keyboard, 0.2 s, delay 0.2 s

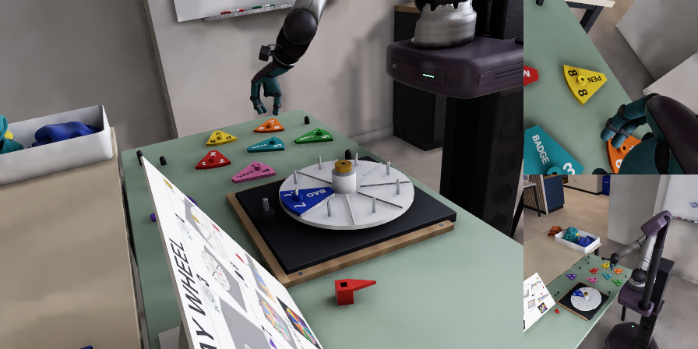R -26 359 1093, 0 100 -1, -76 1 66, 30, tips 15 24 124, 23 69 125, 6 70 126, -10 40 66, -22 39 60. Base. Camera 448, -6 45 89, 99 12 0

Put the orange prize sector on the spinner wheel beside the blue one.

> a2 f20 w24 e6
